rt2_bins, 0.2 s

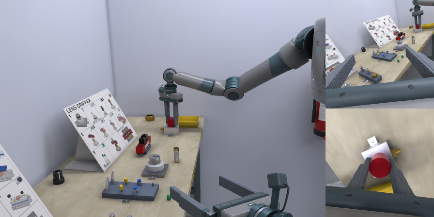R 673 -505 61, 0 0 -100, 76 -65 0, 46. L 578 428 200, 56 -83 -7, -83 -55 -11, 128. Base. Camera 615 1040 551, 7 -96 -26, -100 -6 -5

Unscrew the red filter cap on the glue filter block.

0 128 128 128 128 128 208 183 128 128 128 128 128 128 0 128 128 128
